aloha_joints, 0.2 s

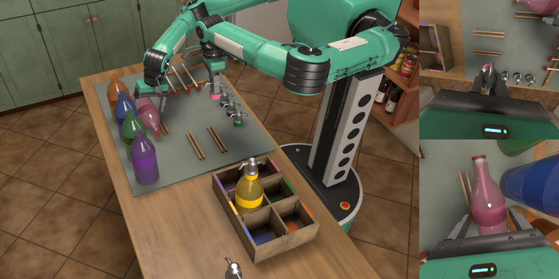R joints 66 27 -71 79 -123 82 -43, 728 -151 68, 26 2 -96, 96 2 26, 91. L joints 104 19 -101 101 -79 87 72, 533 24 232, -1 10 -100, -13 -99 -9, 27. Torso joints 700. Base. Camera 979 984 1055, -28 -64 -71, -91 42 -2
[1.816, 0.333, -1.755, 1.759, -1.372, 1.524, 1.261, 0.24, 1.154, 0.475, -1.234, 1.382, -2.146, 1.430, -0.756, 0.83, 0.700, 0.000, 0.000, 0.000]

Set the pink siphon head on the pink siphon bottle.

[1.817, 0.333, -1.755, 1.759, -1.372, 1.524, 1.261, 0.15, 1.150, 0.471, -1.237, 1.373, -2.149, 1.422, -0.759, 0.83, 0.700, 0.000, 0.000, 0.000]
